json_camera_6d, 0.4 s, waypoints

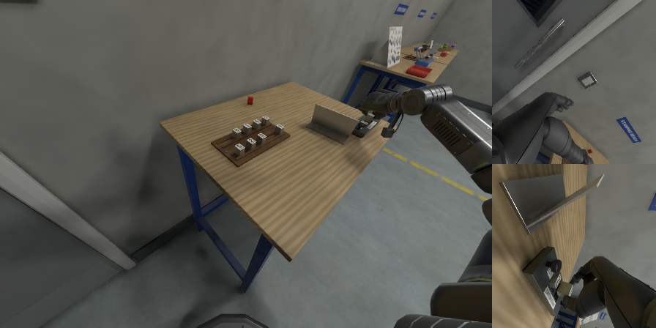R 483 -193 659, 51 10 86, -68 -57 47, 10, tips 18 27 125, 18 60 126, 6 45 63, -10 42 56, -22 42 51. L -249 -107 70, 45 -56 69, 89 20 -42, 96, tips 15 12 123, 21 -106 124, 4 -106 125, -13 -107 122, -28 -104 102. Base. Camera 348, 10 -70 -71
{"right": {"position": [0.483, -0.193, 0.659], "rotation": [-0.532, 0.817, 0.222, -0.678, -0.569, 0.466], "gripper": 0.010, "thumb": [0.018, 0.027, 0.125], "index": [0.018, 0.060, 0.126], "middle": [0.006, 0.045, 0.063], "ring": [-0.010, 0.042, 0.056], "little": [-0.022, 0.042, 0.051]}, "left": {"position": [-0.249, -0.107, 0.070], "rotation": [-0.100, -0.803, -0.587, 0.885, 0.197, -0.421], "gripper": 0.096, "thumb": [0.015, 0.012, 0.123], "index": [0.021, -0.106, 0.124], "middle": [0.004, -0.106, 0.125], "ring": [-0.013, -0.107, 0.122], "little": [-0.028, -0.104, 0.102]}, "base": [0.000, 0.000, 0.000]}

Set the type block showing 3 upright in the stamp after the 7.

{"right": {"position": [0.481, -0.192, 0.661], "rotation": [-0.528, 0.820, 0.221, -0.684, -0.565, 0.462], "gripper": 0.000, "thumb": [0.020, 0.049, 0.118], "index": [0.019, 0.038, 0.117], "middle": [0.006, 0.045, 0.063], "ring": [-0.010, 0.041, 0.057], "little": [-0.021, 0.042, 0.051]}, "left": {"position": [-0.250, -0.107, 0.070], "rotation": [-0.100, -0.803, -0.588, 0.885, 0.198, -0.421], "gripper": 0.096, "thumb": [0.015, 0.012, 0.123], "index": [0.021, -0.106, 0.124], "middle": [0.004, -0.106, 0.125], "ring": [-0.013, -0.107, 0.122], "little": [-0.028, -0.104, 0.102]}, "base": [0.000, 0.000, 0.000]}
